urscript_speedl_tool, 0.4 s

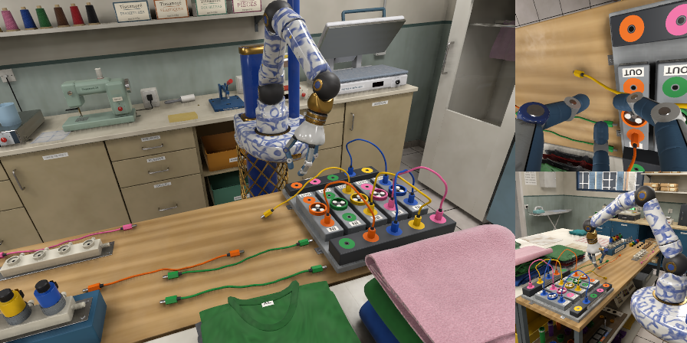R 97 448 819, -30 95 -6, 89 26 -38, 32, tips 0 -24 147, 21 12 146, -21 12 146. Base. Camera 612, -3 48 88, 100 7 0

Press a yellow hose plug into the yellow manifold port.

speedl(in_tool([-0.034, -0.065, 0.071, 0.11, -0.05, -1.04]), a=5)
rq_move(197)
set_thumb([0.000, 0.000, 0.000])
set_index([0.000, 0.000, 0.000])
set_middle([0.000, 0.000, 0.000])
set_base([0.000, 0.000, 0.000])
